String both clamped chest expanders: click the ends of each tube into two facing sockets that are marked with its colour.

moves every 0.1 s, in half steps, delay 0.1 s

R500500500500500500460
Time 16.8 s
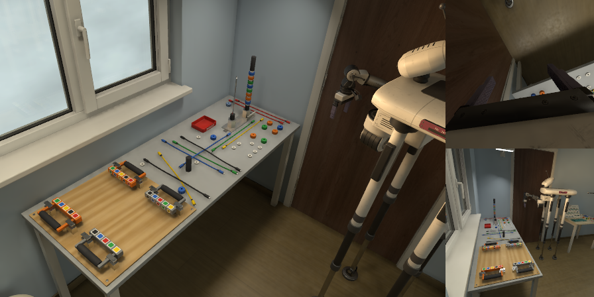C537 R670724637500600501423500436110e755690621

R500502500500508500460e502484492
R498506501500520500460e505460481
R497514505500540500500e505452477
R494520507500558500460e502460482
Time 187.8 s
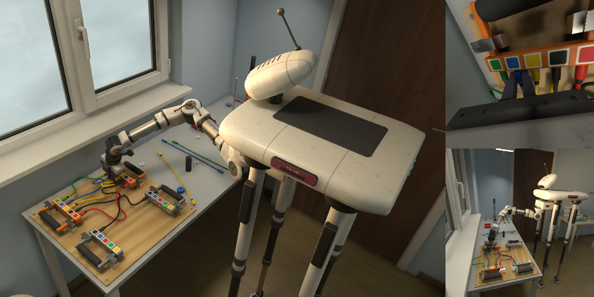C537 R391782553478596516578527443012e484695572

R519502541
R512502527
R507502516505504495500
R501500506503502497500
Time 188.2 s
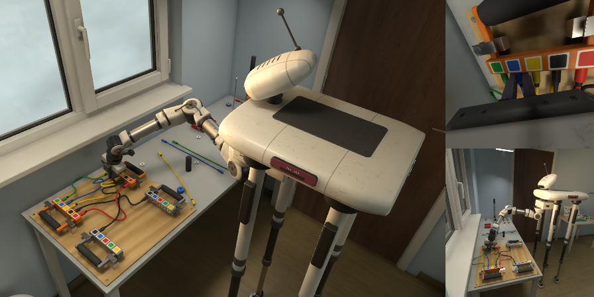C537 R392782554478596516577527443012e485695573

R499500498502502499500
R499500498
hold
hold
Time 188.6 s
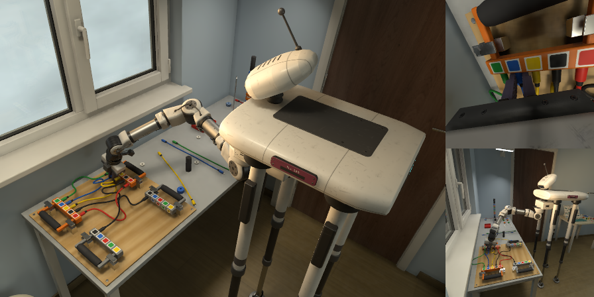C537 R392782554479596517577527442012e484695572

R498500500500500500500
R498500500500500500510
R499500498500500500509
hold
hold
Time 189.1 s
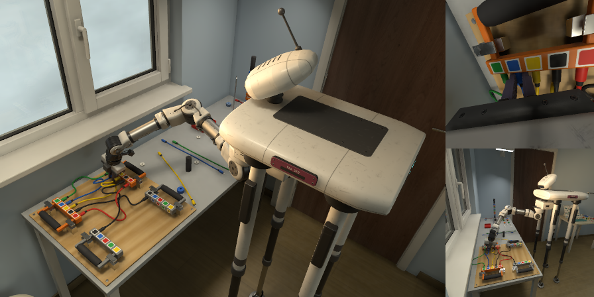C537 R392782554479596518577527442015e484695572

hold
hold
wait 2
R505476495
R510448492500498500503e514462503
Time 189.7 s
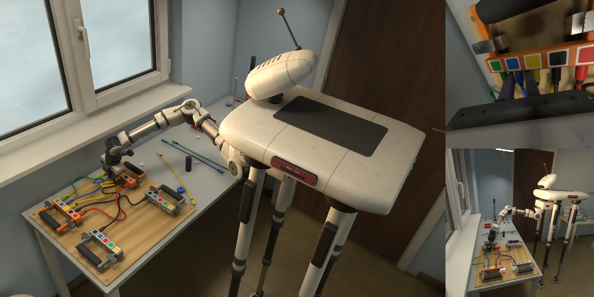C537 R392782553479596518577527442021e483695572

R517410490498492500500e525440506
R528392494497484497500e540438513
R564414517497470495500e576446534
R601452542496460493500e607466552
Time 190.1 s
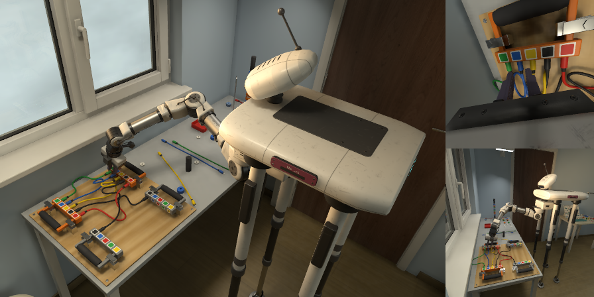C537 R395767551478596516580527446024e488685573

R624484560496456491500
R628492561496458493500
R630498559496458493500
R631498561498458491500
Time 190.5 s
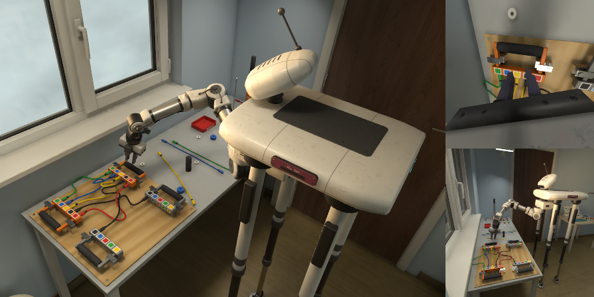C537 R420760562479598507594522474024e519679585

R629498563498458491500
R630498561498458491500
R630496561498458491500
R631496561500458492500
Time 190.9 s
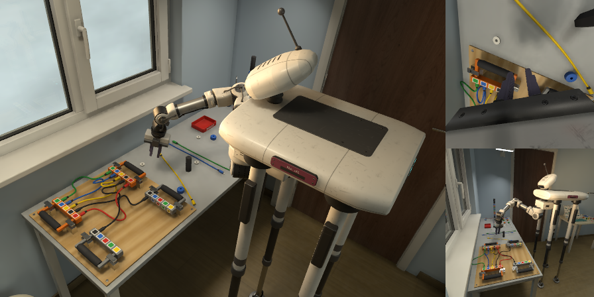C537 R446759574483599500599517502024e545679587

R631498561500458492500
R630498561500458492500
R630496561500458490500
R629496563502458492500e601510464
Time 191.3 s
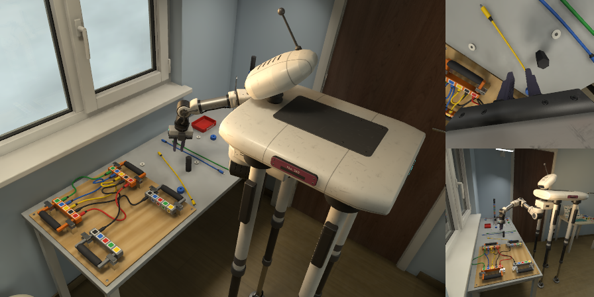C537 R472759587489599497595512530024e569680582

R629496563502458492500e598512459
R630496561504458493500
R630496561504458493500
R629496563504458493500
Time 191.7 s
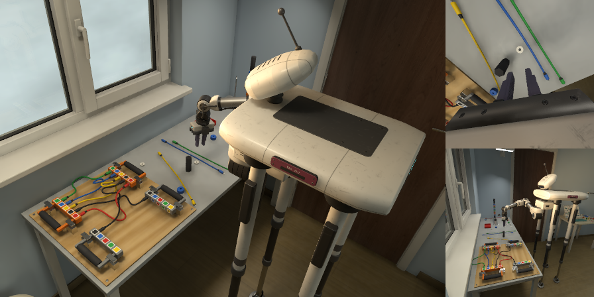C537 R495758598494600497584507553024e583682576

R627496562503460495500
R622496559503462495500
R598496547503468495500
R570496535503476495500
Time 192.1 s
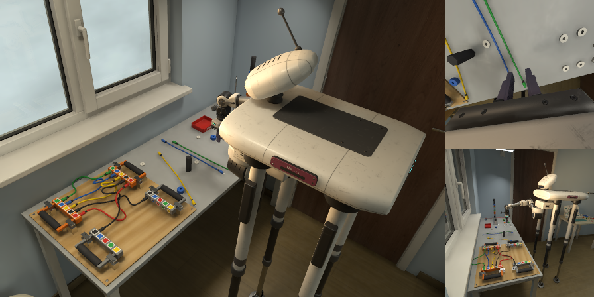C537 R523757612499600498564502576024e599684564

R535498518
R513500507502496500500
hold
hold
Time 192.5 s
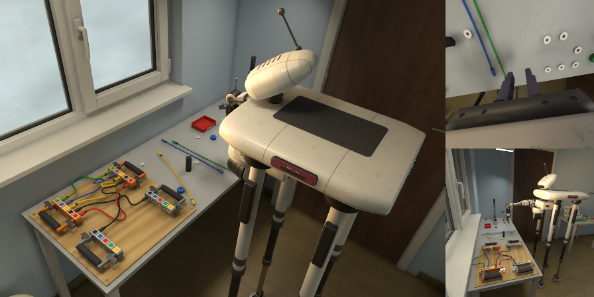C537 R530757615500600500558500581024e601684562

hold
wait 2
B500497500
B499493500
B499487500
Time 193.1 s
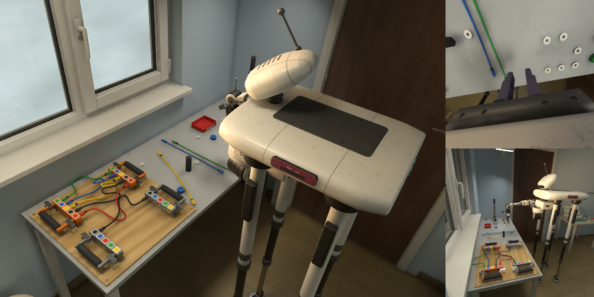C537 R530756615500600500558500581024e601684562

B499482500
B499476500
B498471499
B497467499
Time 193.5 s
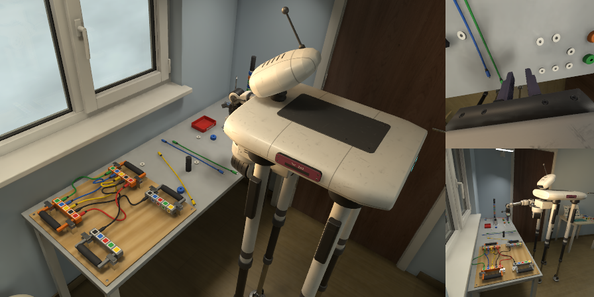C537 R535757621500600500558500581024e608684570

B497463499
B497460500
B497458500
B497456499
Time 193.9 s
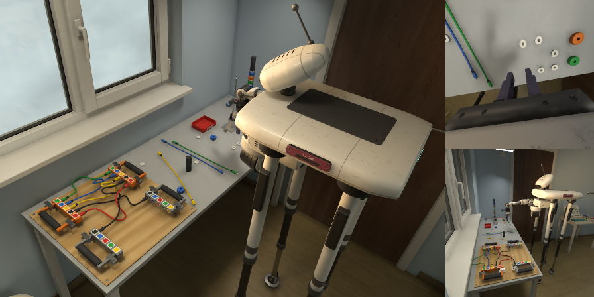C537 R544756631500600500558500581024e615684578

B497455499
B497454499
B497454500
B497455499
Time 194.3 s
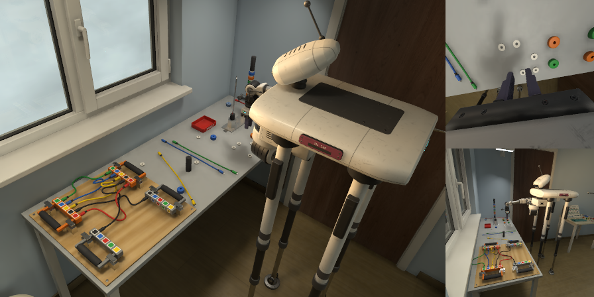C537 R557757647500600500559500581024e630684596

B497456499
B497458499
B497461500
B497465500
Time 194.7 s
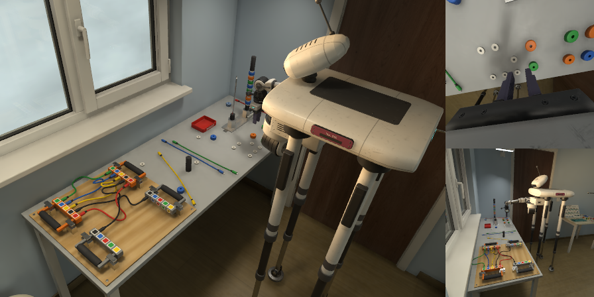C537 R568757659500600500559500581024e639684606

B498469499
B498474499
B499478500
B499483500
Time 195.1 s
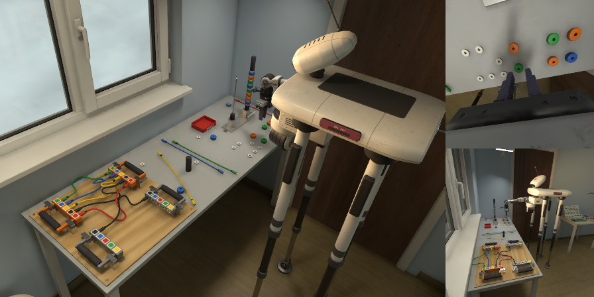C537 R577757670500600500559500581024e649684617

B499489500
B499495500
hold
hold
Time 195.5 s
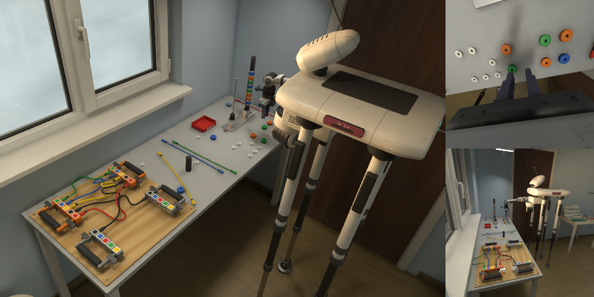C537 R580757673500600500559500581024e651684620

hold
hold
R519504517
R539510536502500499500
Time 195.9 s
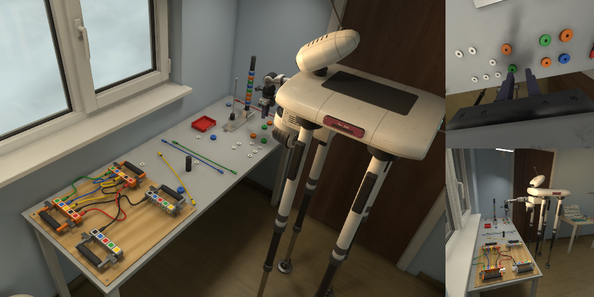C537 R580757673500600500559500581024e651684620

R570518561505500497500
R589522578505500495500
R602524592505500495500
R603526594508498494500
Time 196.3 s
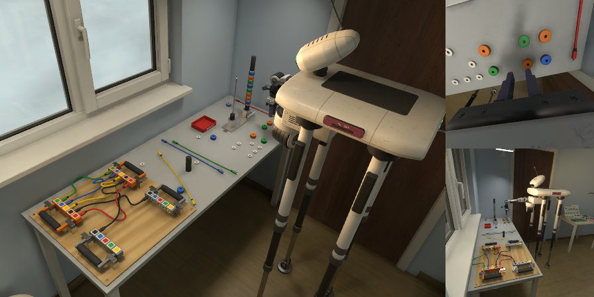C537 R597761689502600503559496581024e653688619

R605526594508498494500
R603528594508498494500
R596542588507500496500
R583560577507500496500
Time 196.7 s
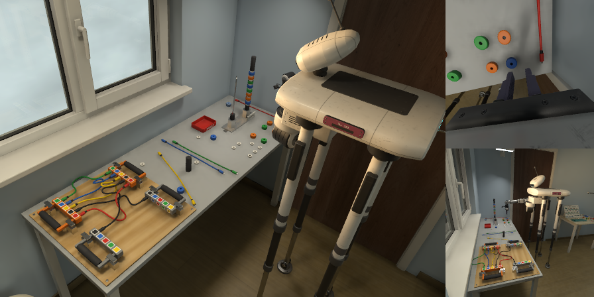C537 R617767707506600508558490581024e651694622

R554566552
R527560527
R506536510
hold
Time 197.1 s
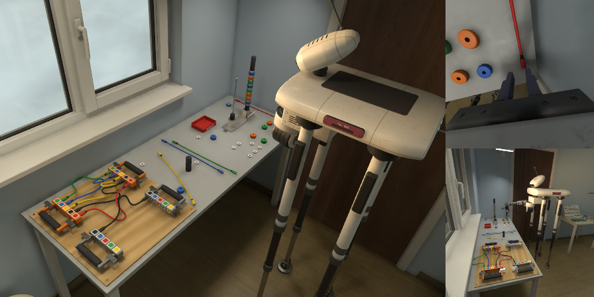C537 R625778714507599509558489581024e649700625

R500500500
hold
hold
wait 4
R501512506
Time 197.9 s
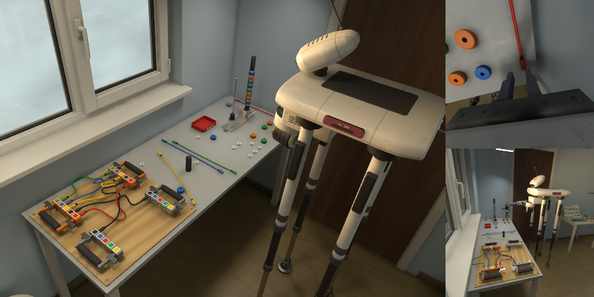C537 R625779714507599510558488581024e649701625

R503528513500502500500
R505546515500504500500
R505552515
R506548512
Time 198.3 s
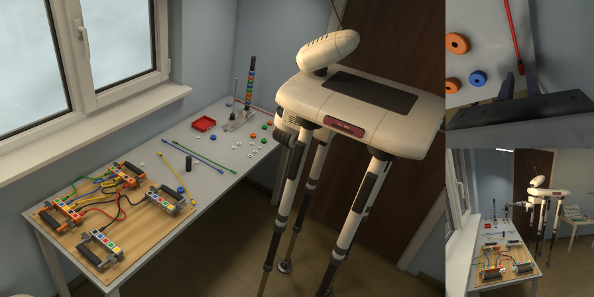C537 R625785717507599510559488580024e647704627

R504538507
R504522501
R500508500
hold
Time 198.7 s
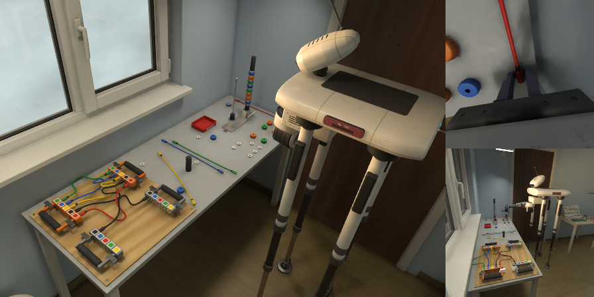C537 R626791718507599510559488580024e645709629

hold
R500506500500502498476
hold
R500506500500500500500
hold
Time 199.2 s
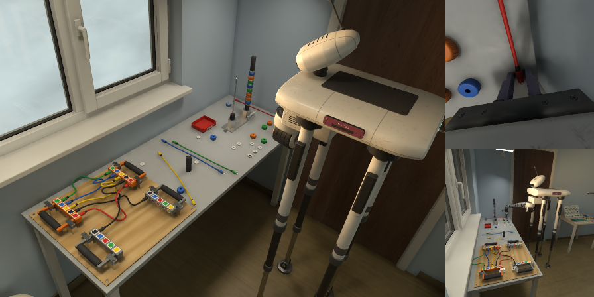C537 R626791718507599510560488579021e645709629

hold
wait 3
R498480500
R494450499
R488406497
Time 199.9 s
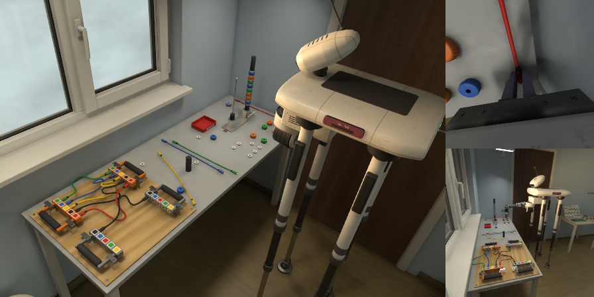C537 R626788718507599510559488580012e646706628

R485378494
R481360495
R481358495
R481356495
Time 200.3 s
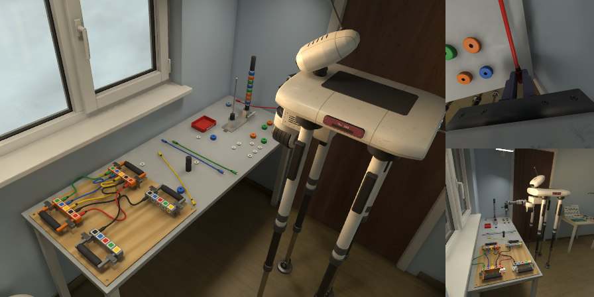C537 R623764717507599510559488580012e646692626

R481358494
R481358494
R481358494
R481358495
